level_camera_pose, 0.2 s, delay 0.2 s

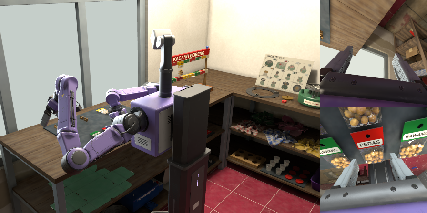R -201 811 1632, 31 91 -28, 66 0 76, 74. L -489 590 1296, -47 87 18, -35 0 -94, 94. Base. Camera 1621, 1 37 93, 100 -1 0
R450703658531591472566500576074 L378647574453587518465500406094 B500500500

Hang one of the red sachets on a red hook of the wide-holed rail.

R449708658532590472566500576074
